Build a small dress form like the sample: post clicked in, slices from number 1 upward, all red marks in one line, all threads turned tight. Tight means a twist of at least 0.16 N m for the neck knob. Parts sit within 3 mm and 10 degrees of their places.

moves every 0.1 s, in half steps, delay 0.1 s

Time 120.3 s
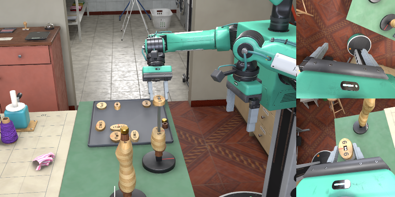C526 R509654550506577436401499489046e511635675 L563628468500600500475500597110e646597434

R502564504e509532507
R502598502e513548509
R500610502e515554509
R502606504e515554507
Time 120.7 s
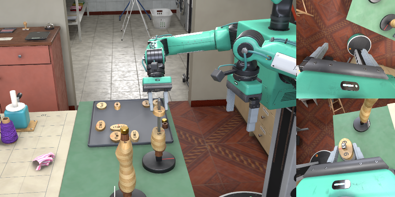C526 R509668550507577436401499489046e513640677 L563628468500600500475500597110e647596434

R502584502
R502560504
R502538502
R500520502
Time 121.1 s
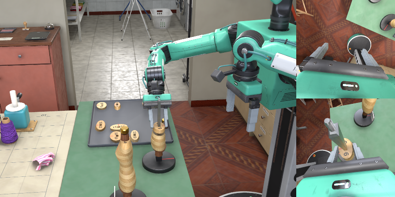C526 R509685550506577436401499489046e515650678 L563628468500600500475500597110e647597434

hold
hold
hold
R502498504500500500511
hold
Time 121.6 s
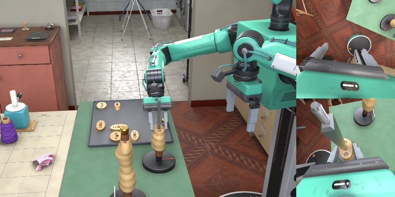C526 R509686550506577436401499489046e516651678 L563628468500600500475500597110e647597434

hold
R502498502
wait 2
R499484530
R497472562500498500516
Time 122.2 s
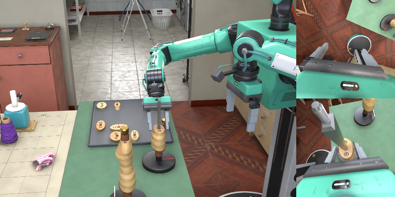C526 R509686550507577436401499489057e516651678 L563628468500600500475500597110e647597434

R494472597500490500500
R498484615500482500500
R500502624500472500500e544490599
R503518626500466500500e548492590
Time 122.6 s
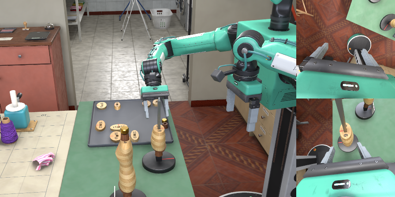C526 R508682571512577437402499481073e521648693 L563628468500600500475500597110e647597434

R503526626500462500500e549494580
R503526626500460498500e548496570
R505524626500460498500e547496562
R505526628502462500500e545492556
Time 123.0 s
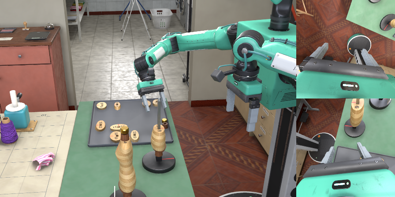C526 R508687596528576442411499455073e531646711 L563628468500600500475500597110e647597434

R503526630502462500500e542488551
R503526630502460500500e538488543
R503526628500460498500e533488535
R503526628500460498500
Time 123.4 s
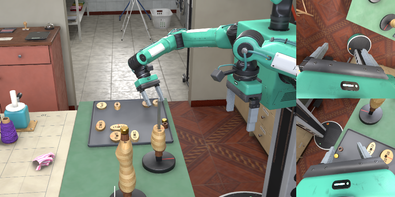C526 R508692623542577452426499433073e540644722 L563628468500600500475500597110e647597434

R503526630502462500500
R503526630502462500500
R501526630502462500500
R501526630502460500500
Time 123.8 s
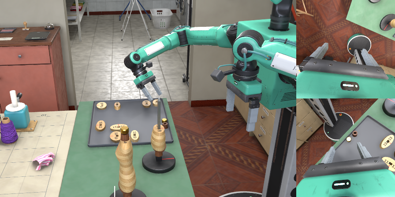C526 R508698649554577465447499415073e547642729 L563628469500600500475500597110e646597434

R501526630502460500500e515486515
R501530628502462500500
R506540620502464500500
R513552601500468500500
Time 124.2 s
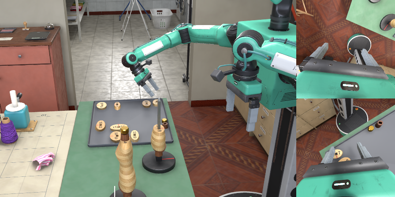C526 R508704676561577481471499404073e552639733 L563628469500600500475500597110e646597434

R517556565500480500500
R520554528502490500500
R515534507
hold
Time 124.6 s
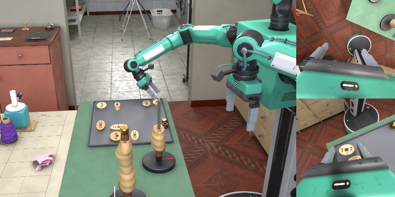C526 R511715687564576489483500401073e554641734 L563628469500600500475500597110e646597434

hold
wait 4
R500500498
hold
R502498498
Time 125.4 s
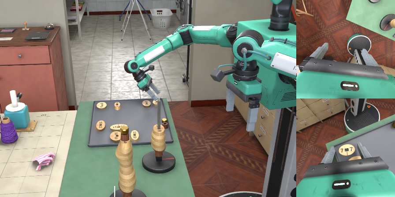C526 R511715687563577489483500401073e554641734 L563628469500600500475500597110e646597434

hold
hold
R504518500
R506538499
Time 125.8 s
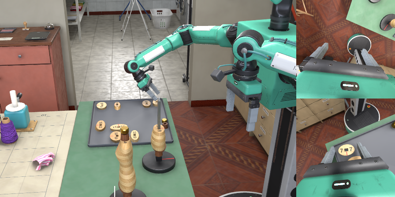C526 R511715687563577489483500401073e554641734 L563628469500600500475500597110e646597434

R506544499500498500500
R502536500
R502522500
hold
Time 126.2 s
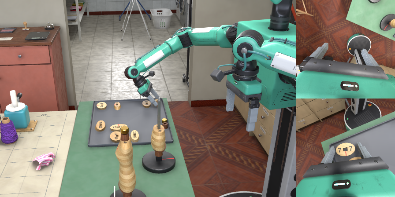C526 R512724687564576490484500401073e553644733 L563628469500600500475500597110e646597434

hold
hold
R500498500500500500473
hold
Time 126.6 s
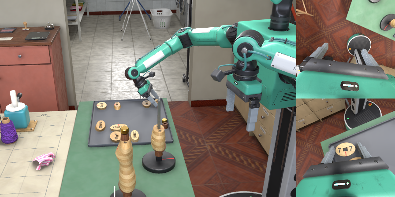C526 R512724687563577490484500401073e553645732 L563628469500600500475500597110e646597434

hold
hold
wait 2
R502468500
R499434494500504500500
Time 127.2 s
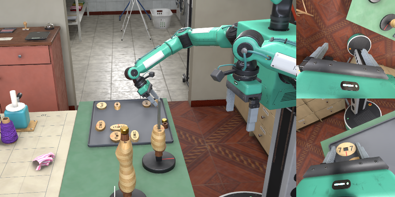C526 R512724687564576490484500401064e553645732 L563628469500600500475500597110e646597434

R490410475500514502500e503468510
R480404450500524500500e492474501
R465414423500538500500e477488488
R454428402498548498500
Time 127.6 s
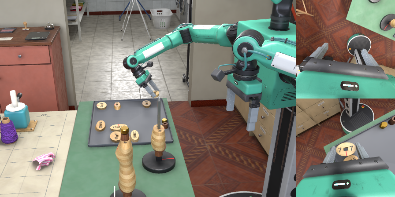C526 R509706680561577483472500404064e554639734 L563628469500600500475500597110e646596434

R449438394498552498500
R447440394498552500500
R447440394498552500500
R449440396498552500500
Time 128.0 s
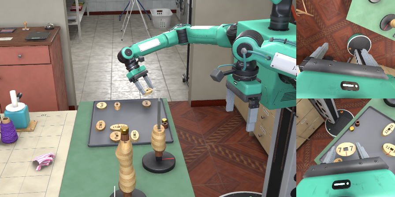C526 R497693658551577461439500420064e548640730 L563628469500600500475500597110e646596434

R447442396500554500500e468496475
R445442396500554502500e466490473
R445442398500552502500
R449442400498552502500
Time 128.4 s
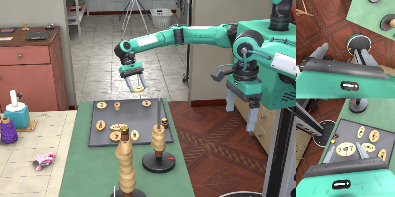C526 R486681636533577445414501449064e542639725 L563628469500600500475500597110e646597434

R453444400498554500500
R458444403498554500500
R464446405500552502500
R470450406500552502500
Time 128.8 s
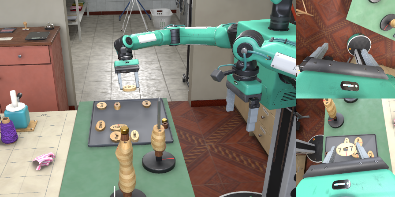C526 R476670615511577437401501484064e535638719 L563628468500600500475500597110e647597434

R478452408500554502500e465476463
R486454411498554502500
R495456414498554502500
R503460417500554500500
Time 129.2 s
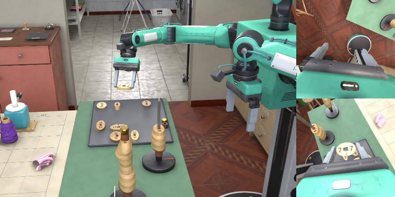C526 R472660596486577438403500522064e528633711 L563628468500600500475500597110e647596434

R511462421500554500500
R520464422500554500500
R530468425500554500500
R540468428498556500500
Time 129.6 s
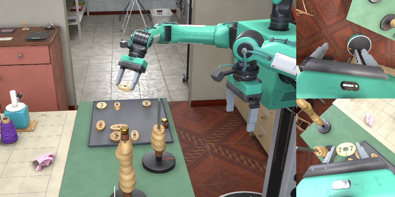C526 R474653579463577448418500557064e519628699 L563628468500600500475500597110e647596434

R550472432498556500500e459470397
R559476435500554500500
R569480438500552500500
R577482441500552500500
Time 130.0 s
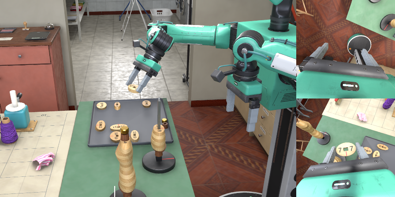C526 R485648565446577466446500584064e511622678 L563628468500600500475500597110e647597434

R582486447500552500500
R582488451500548500500e495460370
R573492462500538500500e503444397
R556494475500528500500e508448425
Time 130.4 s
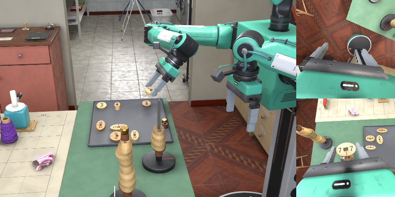C526 R501645553437576487479499598064e508616651 L563628468500600500475500597110e646597434

R531498491e507472459
R512498501498504498500e503490488
hold
hold
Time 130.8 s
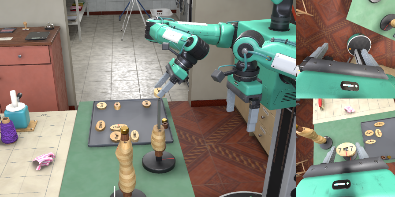C526 R507645551436577493488500599064e509609642 L563628468500600500475500597110e646596434

R502498502500500500500
hold
hold
hold
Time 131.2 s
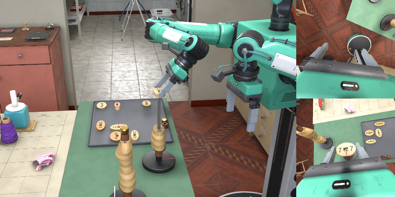C526 R507645551436577493488500599064e509609642 L563628468500600500475500597110e646597434

hold
R502516506e500496502
R501532506e502486502
R501532506e502490500
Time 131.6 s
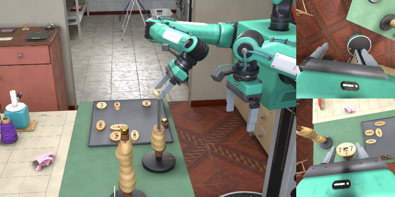C526 R507648551436577493488500599064e509609642 L563628468500600500475500597110e646596434

R502522504500500500500
R502516504
R502514504
hold
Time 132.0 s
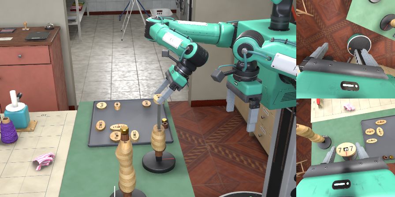C526 R507652551436577493488500599064e509608642 L563628468500600500475500597110e646596434

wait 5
R500498504
hold
hold
R502498504
hold
R502514504
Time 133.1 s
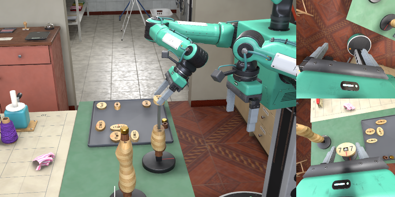C526 R507653551436577493488500599064e509609643 L563628468500600500475500597110e647596434

R502542504
R502574504
R502596502e497550492
R502600502e499552490
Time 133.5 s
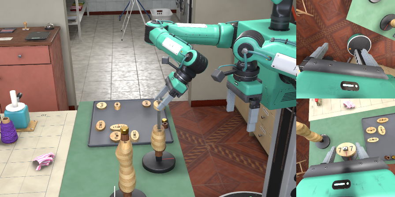C526 R507661551436577493488500599064e508614642 L563628468500600500475500597110e646596434

R502584502e501546490
R502562502e501536494
R502542502
R502524502
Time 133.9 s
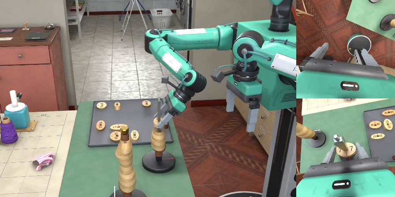C526 R507679551436577493488499599064e508623641 L563628468500600500475500597110e646597434

R502512504
hold
hold
R502498502500500500511
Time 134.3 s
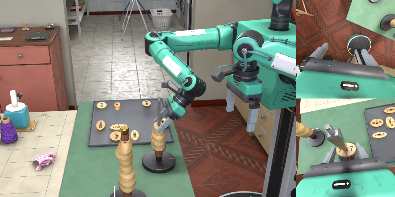C526 R507683551436577493488500599064e508625641 L563628468500600500475500597110e646596434

hold
hold
hold
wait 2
R527484508
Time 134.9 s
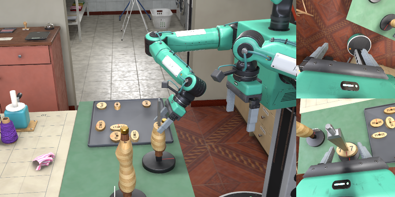C526 R507683551436577493488500599075e508625641 L563628468500600500475500597110e646596434

R551470516500504500482
R556460545500514500500e498480502 Le498498500
R541460581500524500500e498444522 Le498498500
R513468609500534500500e500404542
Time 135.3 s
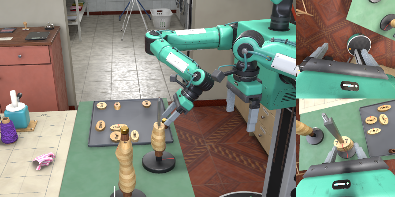C526 R516677557436577497495500600057e508623640 L563628468500600500475500597110e647596434

R488480623500542500500e505398556
R477496628500546500500e508416566
R477510630500546500500e506460576
R477518628500544500500e505492586
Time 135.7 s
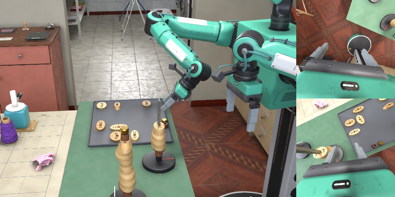C526 R513674582437576515523500597057e509605651 L563628468500600500475500597110e646596434

R479526626500544498500e506516592
R478528626500546498500e510520592
R480532624500546500500e514524589
R482534622502544500500e518524591
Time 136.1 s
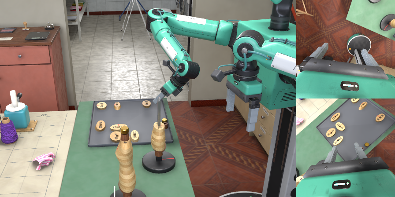C526 R509680608446577533552500585057e510606670 L563628468500600500475500597110e647596434

R482536620502542500500e523528588
R482538618500542500500e529528586
R484540618500542500500e533526588
R484540618500542500500e537524581
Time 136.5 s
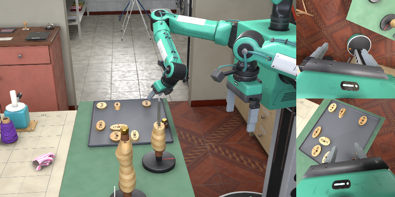C526 R504688632458577549576500565057e515611689 L563628468500600500475500597110e647597434

R484538616500542500500e541524581
R484540616500542500500e542520573
R484540616500542502500e546528570
R483540614500542502500e548530568
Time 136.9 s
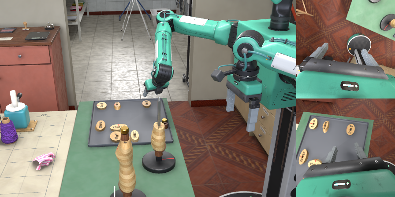C526 R501696656475577559592500539057e524616707 L563628468500600500475500597110e647596434

R485542612500540500500e545528558
R487550603500536500500e536520541
R489560589500528500500
R493558561500516500500
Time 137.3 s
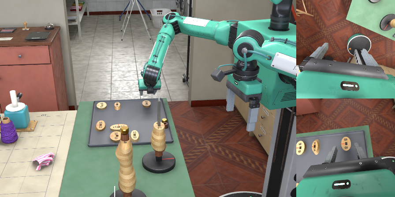C526 R497707678492577564599500512057e533621719 L563628469500600500475500597110e647596434

R497548534
R501528514
R502508504500500502500
hold
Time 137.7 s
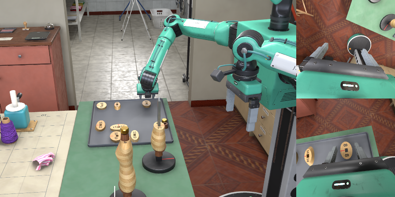C526 R496715685496577564600499508057e535625721 L563628469500600500475500597110e647597434

R502498500
hold
hold
R502500500
R500500498
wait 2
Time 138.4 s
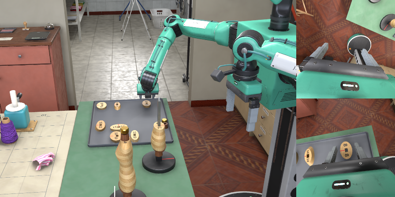C526 R496715685495577564600500507057e535625721 L563628468500600500475500597110e646597434

hold
R502518502
R500536504
R500544504
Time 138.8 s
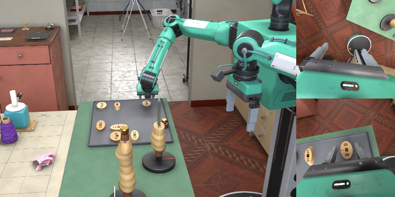C526 R496717685495577564600500507057e535626721 L563628468500600500475500597110e647596434

R500536502e487514483
R500522500
R502506500
hold
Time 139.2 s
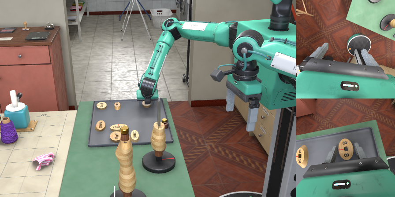C526 R496724685495577564600500508057e533629718 L563628468500600500475500597110e647596434

hold
R502498502500500500470
hold
hold
